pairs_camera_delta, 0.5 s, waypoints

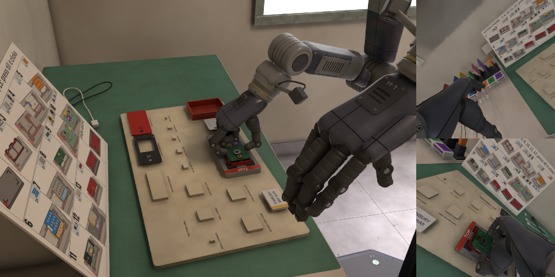R 59 32 904, 1 84 55, -96 16 -24, 23, tips 16 20 106, 16 74 108, 6 44 66, -10 42 59, -22 41 54. L 148 54 469, 0 84 55, 96 -15 23, 96, tips 15 12 123, 21 -106 124, 4 -106 125, -13 -107 122, -28 -104 102. Base. Camera 1350, 0 -84 -54

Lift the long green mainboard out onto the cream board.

R: position x=-38 y=+2 z=-29 rotation rx=+0.1 ry=+0.0 rz=-0.1 grip=-4 thumb thumb_x=+0 thumb_y=+2 thumb_z=-1 index index_x=+0 index_y=-3 index_z=-1 middle middle_x=+0 middle_y=+0 middle_z=+0 ring ring_x=+0 ring_y=+0 ring_z=+0 little little_x=+1 little_y=+0 little_z=+0 | L: position x=+0 y=+0 z=+0 | base forward=+0 left=+0 turn_left=+0.0
